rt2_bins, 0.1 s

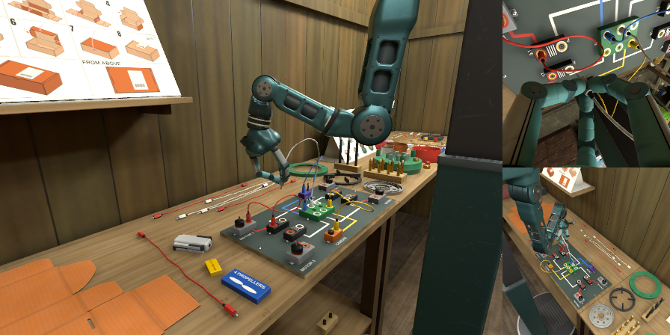R 293 118 161, -26 -35 -90, -60 -67 44, 6, tips 0 -10 149, 10 6 150, -10 6 151. Base. Camera -172 689 396, 69 -68 -27, -71 -71 -3

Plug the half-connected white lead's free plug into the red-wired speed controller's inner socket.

0 128 128 110 126 132 130 204 128 128 128 127 128 127 128 128 127 128 128 128
